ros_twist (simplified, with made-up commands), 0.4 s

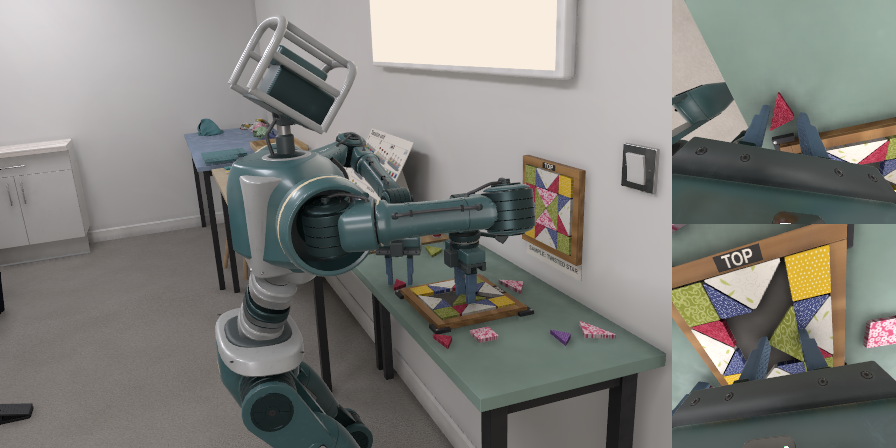R 405 -47 35, 0 0 -100, -1 -100 0, 41. L 316 136 20, 0 0 -100, 88 -47 0, 39. Base. Camera -208 -1240 628, 25 92 -29, 96 -28 -8

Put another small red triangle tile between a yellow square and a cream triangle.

right_twist: {linear: {x: 0.000, y: 0.000, z: 0.000}, angular: {x: 0.00, y: 0.00, z: 0.00}}
right_gripper: {position: 0.056}
left_twist: {linear: {x: 0.000, y: 0.001, z: -0.001}, angular: {x: 0.00, y: 0.00, z: 0.00}}
left_gripper: {position: 0.020}
cmd_vel: {linear: {x: 0.000, y: 0.000}, angular: {z: 0.000}}
